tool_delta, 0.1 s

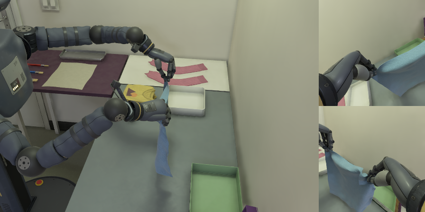R 11 693 857, 24 85 47, 91 -36 18, 0, tips 14 37 126, 22 51 126, 4 52 128, -13 47 122, -28 49 109. L 40 697 1115, 19 96 -20, -97 21 11, 0, tips 15 -39 125, 22 -50 126, 4 -49 126, -13 -47 122, -28 -49 110. Base. Camera 1042, 1 60 80, 100 -1 0

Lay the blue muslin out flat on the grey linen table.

R497510511499499505500t503528489i497487494m501489494r500500500l500500500 L495487502501500500500t502479492i498512495m501506497r500500500l500499500 B500500500
